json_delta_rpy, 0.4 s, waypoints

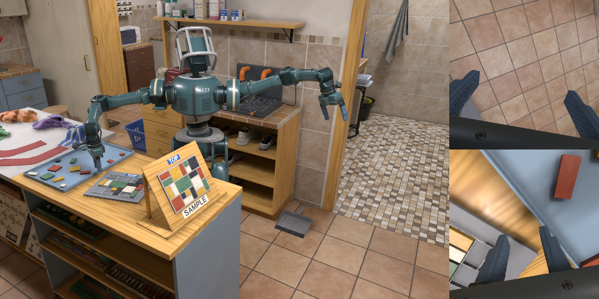R 436 -468 916, 0 0 -100, -81 -58 0, 39. L 417 693 1183, 13 34 -93, 85 45 28, 110. Base. Camera 1945 214 1756, -90 -2 -44, -3 100 0

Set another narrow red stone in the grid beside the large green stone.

{"right": {"position": {"x": -25.6, "y": -83.1, "z": -8.7}, "rotation": {"roll": -0.2, "pitch": 0.2, "yaw": -20.1}}, "left": {"position": {"x": 0.1, "y": 0.0, "z": 0.0}}, "base": {"forward": -0.1, "left": 0.0, "turn_left": 0.0}}
